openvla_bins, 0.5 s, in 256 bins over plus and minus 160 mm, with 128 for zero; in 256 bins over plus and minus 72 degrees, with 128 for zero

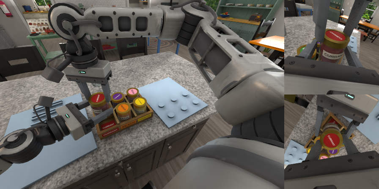R -146 8 359, 0 75 66, -99 -10 11, 59. L -143 39 388, 65 -39 65, 75 44 -49, 77. Base. Head -35 42. Camera 426, 0 -75 -66

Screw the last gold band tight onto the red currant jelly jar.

128 129 129 128 128 128 107 118 136 119 128 128 128 179 128 128 128 128 128
